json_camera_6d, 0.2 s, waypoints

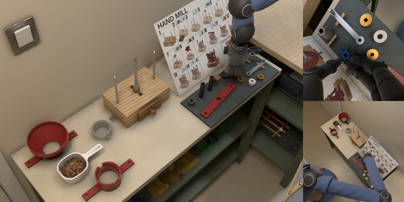R 327 -126 1482, 6 43 90, -11 90 -42, 19, tips 0 -46 177, 15 0 171, -15 -9 162. Base. Camera 1095, 0 -63 -78
{"arm": {"position": [0.327, -0.126, 1.482], "rotation": [0.992, 0.070, -0.100, -0.106, 0.900, -0.422], "gripper": 0.019, "thumb": [0.000, -0.046, 0.177], "index": [0.015, 0.000, 0.171], "middle": [-0.015, -0.009, 0.162]}, "base": [0.000, 0.000, 0.000]}

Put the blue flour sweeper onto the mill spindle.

{"arm": {"position": [0.326, -0.124, 1.484], "rotation": [0.993, 0.071, -0.098, -0.106, 0.902, -0.420], "gripper": 0.019, "thumb": [0.000, -0.046, 0.177], "index": [0.015, 0.000, 0.171], "middle": [-0.015, -0.009, 0.162]}, "base": [0.000, 0.000, 0.001]}
